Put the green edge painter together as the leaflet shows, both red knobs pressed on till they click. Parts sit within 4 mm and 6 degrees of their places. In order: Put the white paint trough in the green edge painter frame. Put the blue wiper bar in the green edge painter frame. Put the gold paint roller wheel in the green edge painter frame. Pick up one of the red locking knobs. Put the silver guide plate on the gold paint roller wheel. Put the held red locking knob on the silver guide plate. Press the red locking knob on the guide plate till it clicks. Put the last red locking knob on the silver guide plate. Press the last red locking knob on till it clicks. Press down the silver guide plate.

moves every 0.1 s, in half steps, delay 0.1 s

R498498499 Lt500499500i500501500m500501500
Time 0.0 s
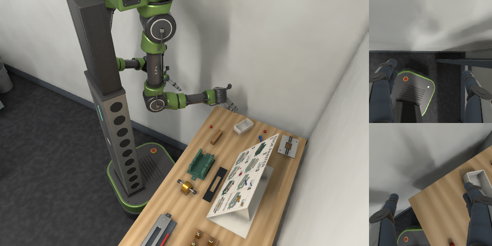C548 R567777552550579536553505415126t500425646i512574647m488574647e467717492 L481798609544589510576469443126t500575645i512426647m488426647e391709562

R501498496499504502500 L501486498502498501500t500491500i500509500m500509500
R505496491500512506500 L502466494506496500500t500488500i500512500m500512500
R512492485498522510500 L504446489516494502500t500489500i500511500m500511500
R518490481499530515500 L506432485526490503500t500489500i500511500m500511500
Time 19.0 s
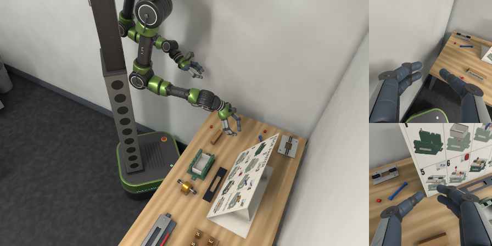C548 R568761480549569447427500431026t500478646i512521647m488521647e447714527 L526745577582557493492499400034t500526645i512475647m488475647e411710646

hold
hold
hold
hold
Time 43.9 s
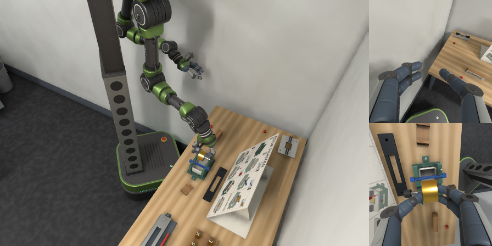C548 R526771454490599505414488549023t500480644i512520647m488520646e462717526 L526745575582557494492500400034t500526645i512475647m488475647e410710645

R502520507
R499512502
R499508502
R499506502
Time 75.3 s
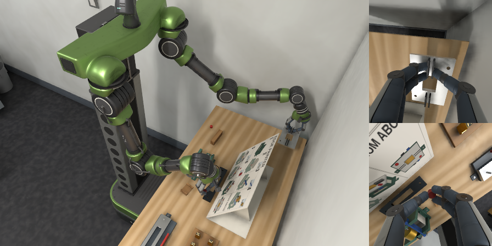C548 R527776406489599495411488456004t500489644i512510646m488510646e453764435 L651777503491599504584510446007t500512644i512488646m488488646e557735528

L429490565503534499500
L443506551503526499500
L466508530
L483504513500508500500
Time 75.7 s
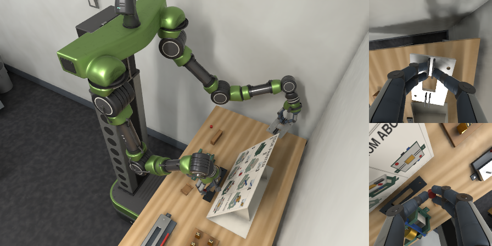C548 R527776406489599495411488456004t500489644i512510646m488510646e453764435 L641774512493600506573510433007t500512644i512488646m488488646e550742533

L494500504
hold
hold
hold
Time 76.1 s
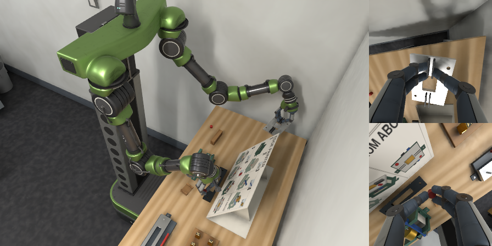C548 R527776406489599495411488456004t500489644i512510646m488510646e453764435 L639776514493600507571510430007t500512644i512488646m488488646e548744534

hold
hold
L498498499
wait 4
B497496502
B492489505
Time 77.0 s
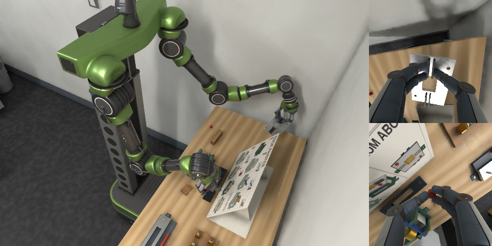C548 R527776406489599495411488455004t500489644i512510646m488510646e452764435 L639776514493600507571510430007t500512644i512488646m488488646e548744534

B487481508
B481473511
B476465515
B472459518
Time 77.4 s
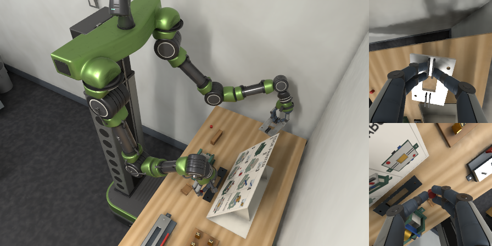C548 R521776404489599494412487454004t500489644i512510646m488510646e446764432 L631776515493600506572510432007t500512644i512488646m488488646e539744532

B470454520
B467450521
Lt500466478m500531481 B464446523
L496496499 B463444524
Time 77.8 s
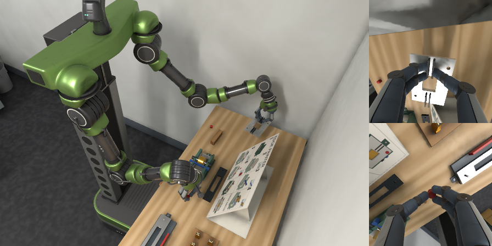C548 R503776396489599494416487448004t500489644i512510646m488510646e424764417 L606776515492600506577510437007t500512644i512488646m488488646e510744525

B462443524
B462443524
B463444524
B465447523
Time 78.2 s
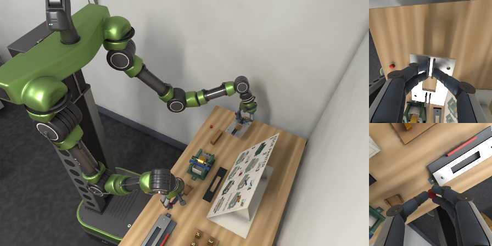C548 R484776387490599493420488442004t500489644i512510646m488510646e404764402 L577776512492600505581510443007t500512644i512488646m488488646e482744516

B467451521
B470456519
B474461517
B478468514
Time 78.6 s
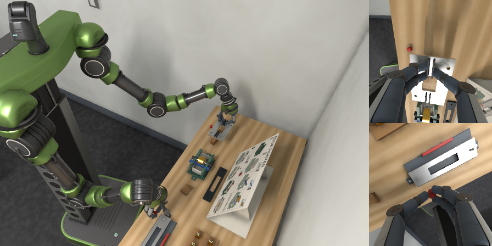C548 R471776379490599492423488437004t500489644i512510646m488510646e392764392 L557776509492600505584510447007t500512644i512488646m488488646e464744509

B483475511
B488482507
Rt500512495m500488495 B493490504
hold
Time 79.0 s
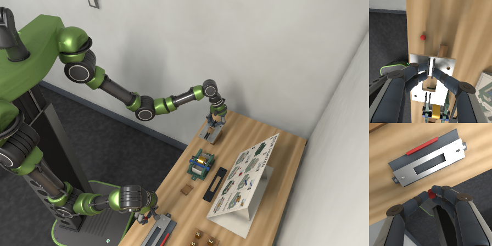C548 R462776373491599492425488434004t500489644i512510646m488510646e383764383 L543775506492600505586510450007t500512644i512488646m488488646e451744503

hold
hold
hold
Lt500467479m500532481
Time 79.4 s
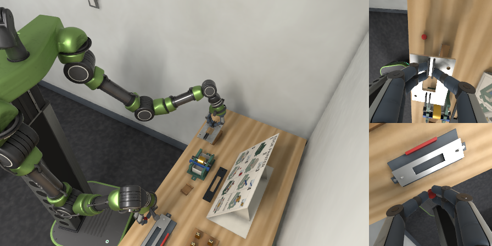C548 R463776373490599492426487434004t500489644i512510646m488509646e383764383 L544776507491600504586510450007t500512644i512488646m488488646e451744503

hold
hold
hold
hold
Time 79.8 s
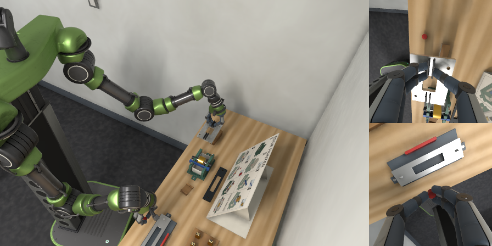C548 R462776373491599492426488434004t500489644i512510646m488509646e383764383 L543776507492600505586510450007t500512644i512488646m488488646e451744503

hold
hold
L491490478497502501500
L483486453
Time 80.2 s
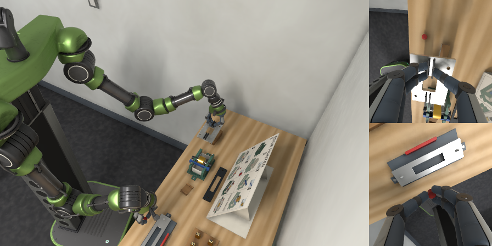C548 R462776373491599492426488434004t500489644i512510646m488509646e383764383 L543776507492600505586510450007t500512644i512488646m488488646e451744503

L472484419497504501500
L463486393
L456488375497504501500
L453490368
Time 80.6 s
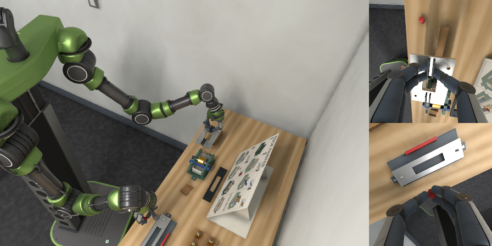C548 R462776373491599492426488434004t500489644i512510646m488509646e383764383 L538774490491600504585509448007t500512644i512488646m488488646e447747496

L453486368
L453484368497498503500
L455484373497496503500
L458488382497494503500
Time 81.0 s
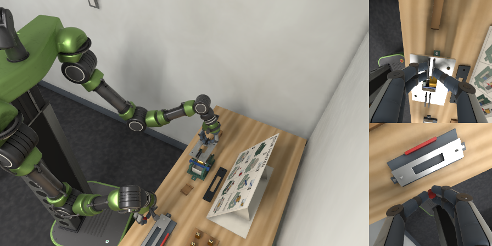C548 R462776373491599492426488434004t500489644i512510646m488509646e383764383 L531772468490599502585510449007t500512644i512488646m488488646e443750487

L467502411
L477514440497496503500
L488520470
L493518489
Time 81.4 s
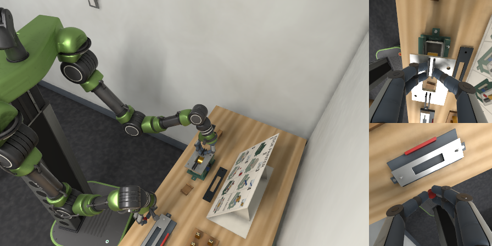C548 R462776373491599492426488434004t500489644i512510646m488509646e383764383 L527773456489599502586511451007t500512644i512488646m488488646e441751483

L497514497t500467480i500532481m500532480
L497510501
L497506501
L497504501
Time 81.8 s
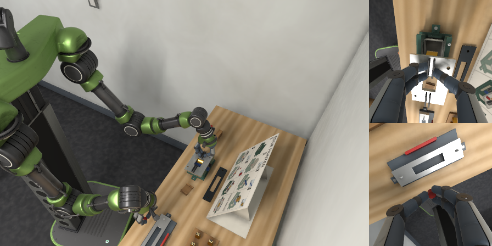C548 R462776373491599492426488434004t500489644i512510646m488509646e383764383 L526776455488599501586511451007t500512644i512488646m488488646e440751483

hold
L498502499
hold
hold
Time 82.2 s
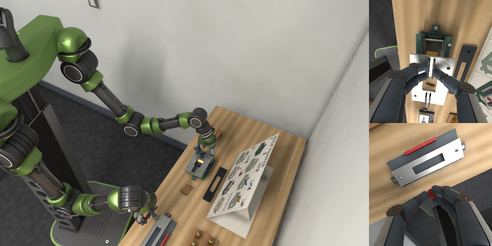C548 R462776373491599492426488434004t500489644i512510646m488509646e383764383 L526777455488599501586511451007t500512644i512488646m488488646e439751483

L497498501
hold
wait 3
L505498515
L511498528
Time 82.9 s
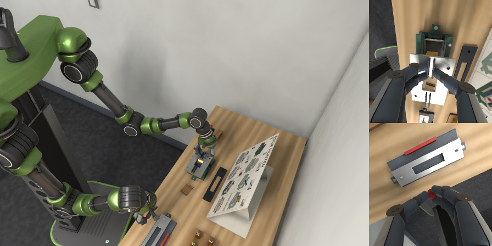C548 R462776373491599492426488434004t500489644i512510646m488509646e383764383 L526777455488599501586511451007t500512644i512488646m488488646e439751483

L518496539
L518496543
L517498540501500498500
L513502535
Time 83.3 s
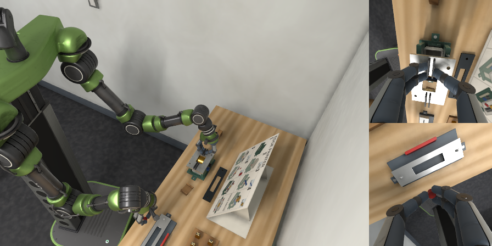C548 R462776373491599492426488434004t500489644i512510646m488509646e383764383 L529777461488599501586511451007t500512644i512488646m488488646e441751485

L509504522
L505508510
L501508503
L499508502
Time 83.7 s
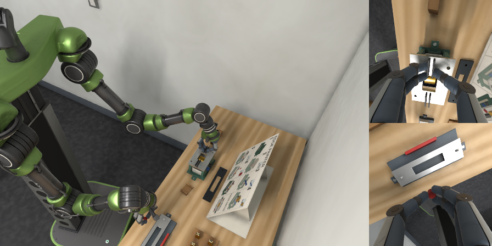C548 R462776373491599492426488434004t500489644i512510646m488509646e383764383 L531779465489599501586510451007t500512644i512488646m488488646e441751486

L497508501
L497508501
L498510499
L498514499
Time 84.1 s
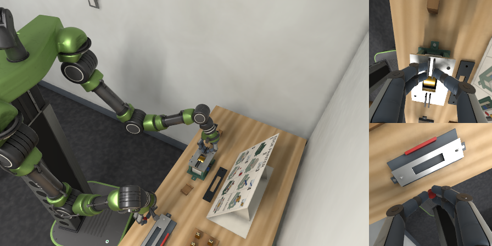C548 R462776373491599492426488434004t500489644i512510646m488509646e383764383 L531781465489599501586510451007t500512644i512488646m488488646e441751486

L497514501
L497510501
L497504501
Lt500467480m500533479
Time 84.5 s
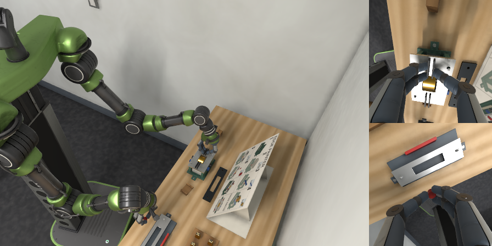C548 R462776373491599492426488434004t500489644i512510646m488509646e383764383 L531783465489599501586510451007t500512644i512488646m488488646e440751487

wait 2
L498502499t500482492i500517492m500518491
Lt500499500i500501500m500501500
Lt500501500i500499500m500499500
Lt500503500i500498500m500498500
Lt500503500i500497500m500497500
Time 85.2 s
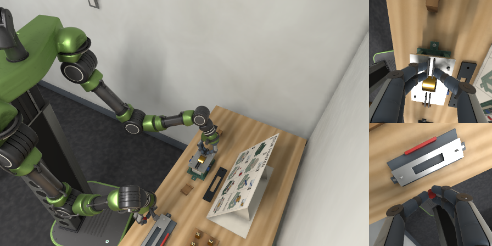C548 R462776373491599492426488434004t500489644i512510646m488509646e383764383 L531783465489599501586510451011t500514644i512486646m488486647e440751487

Lt500507501i500494500m500494500
Lt500509501i500494500m500494500
Lt500510502
R502498507500498500500 L497496501t500510502
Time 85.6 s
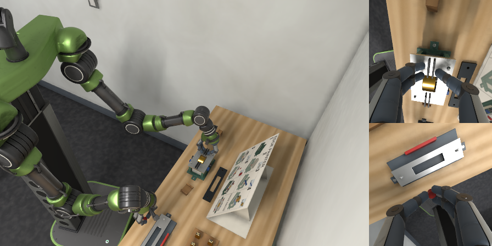C548 R462776373491599492426488434004t500489644i512510646m488509646e383764383 L531783465489599501586510451022t500519644i512480646m488480647e440751487

R514498524500492500500 L497478501t500509502
R531496550500484500500 L499464508503502499500t500509501i500499500m500499500
R548492579500474500500 L505460527508508490500t500501500i500499500m500499500
R559490601501468498500 L511470551515514482500t500497500
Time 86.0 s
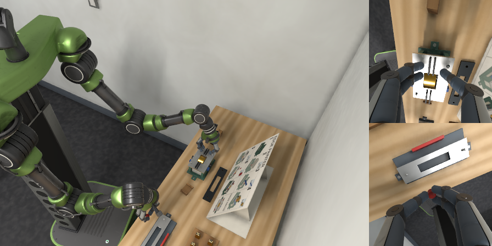C548 R467775380491599491431487429004t500489644i512510646m488509646e387763384 L532779466491600503586509450032t500528646i512479646m488479647e441751487

R567490614501464498500 L514482571522518476500t500495500
R571490620501462498500 L518492583525520473500
R573490621501462498500 L521496589526522471500
R573490621502462501500 L522498591526522469500
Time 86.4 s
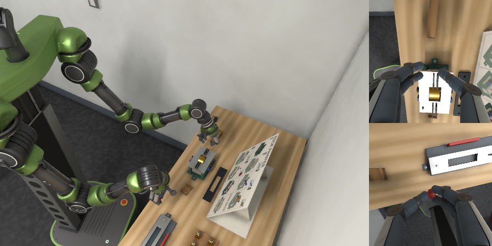C548 R479774399494599489448487416004t500489644i512510646m488509646e398759389 L535777480507598516581504441028t500524646i512478646m488478647e437754490

R571490620502462501500 L520498590528522470500
R571488620503462499500 L519496592529522468500
R571488620503462499500 L522496591527522467500
R571488620503462499500 L520496590527522467500
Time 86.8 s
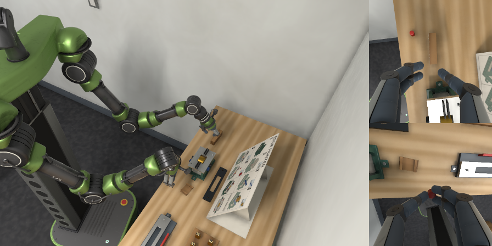C548 R491772420495599489468488406004t500489644i512510646m488509646e411752397 L539777496527592529573500431028t500523646i512478646m488478647e431757494

R571488620501462498500 L521496593526520469500
R570488617501462496500 L520498590528520470500
R567486612503462499500 L521498589526520469500
R560488599503466499500 L517496581524520470500
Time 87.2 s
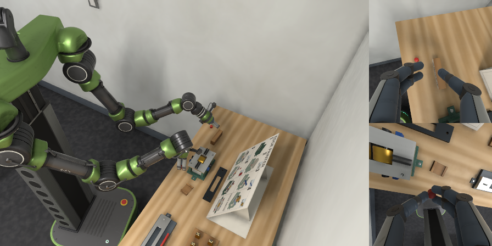C548 R504771440498599488490488401004t500489644i512510646m488509646e424741406 L544776511547580538564500423028t500523646i512478646m488478647e425760498

R543502573503476499500 L514496567520516475500
R525516543501486498500 L510496548515512482500
R510522519 L503498527
R502520505
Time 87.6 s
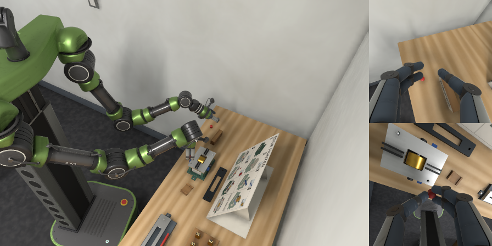C548 R510772450499599488501488401004t500489644i512510646m488509646e430734412 L546776521559570541557500418028t500523646i512478646m488478647e421761500

R498514499
R498510499
R498508499
hold
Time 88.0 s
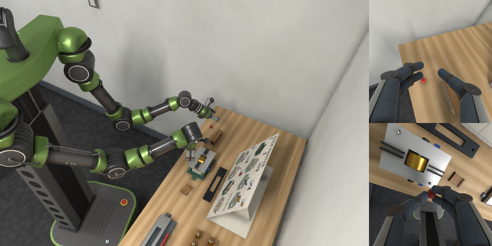C548 R510775451500599488501488401004t500489644i512510646m488509646e430734412 L546776522559570541557500418028t500523646i512478646m488478647e421761500

R497504497
R497502497
hold
R496500499
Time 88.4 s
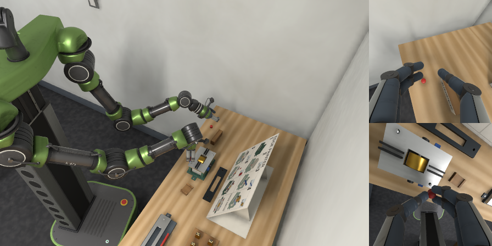C548 R510776451500599488501488401004t500489644i512510646m488509646e430734412 L546776522559570541557500418028t500523646i512478646m488478647e421761500

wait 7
R497498497 L499496497
hold
hold
hold
R501510496
R506520496503500499500
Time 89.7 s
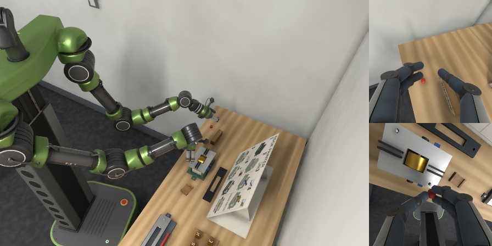C548 R510776450500599488501488401004t500489644i512510646m488509646e429734411 L547776521559570541557500418028t500523646i512478646m488478647e421761500

R508526495
R508522496
R503520497
R501516498
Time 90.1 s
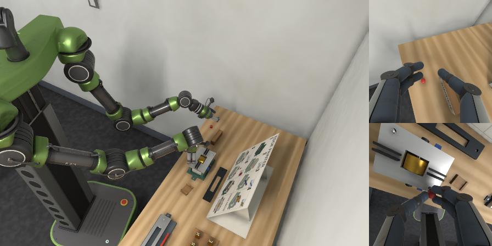C548 R511780450500599489501489401004t500489644i512510646m488509646e430734411 L547776521559570541557500418028t500523646i512478646m488478647e421761500

R499516497
R496516499
hold
hold
